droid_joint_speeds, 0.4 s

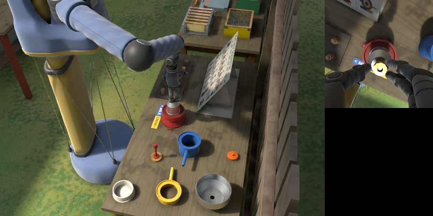R joints 95 47 -123 123 -64 -13 -121, 573 -259 176, 0 0 -100, 24 -97 0, 33, tips 0 -28 177, 15 27 178, -15 27 178. Torso joints 880. Base. Camera 698 -1681 1507, -9 70 -71, 100 9 -4

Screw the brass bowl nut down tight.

[0.05, -0.02, -0.07, 0.01, 0.05, 0.01, -1.00, 0.78, 0.000, 0.000, 0.000, 0.000, 0.000, 0.000, 0.000, 0.000, 0.000, -0.002, 0.000, 0.000, 0.000]
